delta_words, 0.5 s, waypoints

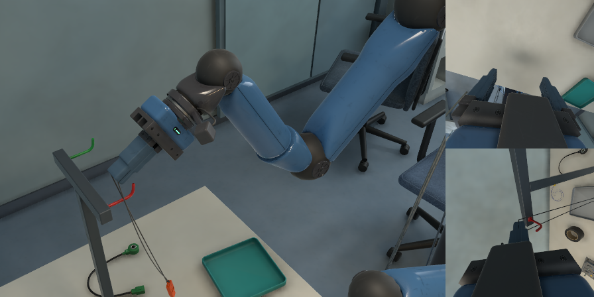R -163 515 593, -70 50 -52, 40 87 29, 0. L 217 841 436, 0 100 0, -73 0 69, 94. Camera 1022, 0 62 78, 100 0 0

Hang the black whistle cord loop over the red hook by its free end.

R left 13 down 16 away 17 tipaway 0 L right 0
